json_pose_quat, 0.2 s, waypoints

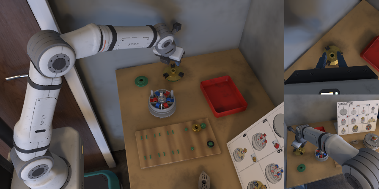R 621 324 93, 28 34 -90, 77 -63 0, 33. Camera 435 -421 829, 3 63 -78, 98 -16 -9
{"arm": {"position": [0.621, 0.324, 0.093], "rotation": [0.096, -0.880, -0.418, -0.204], "gripper": 0.033}}

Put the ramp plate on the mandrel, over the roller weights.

{"arm": {"position": [0.620, 0.325, 0.079]}}
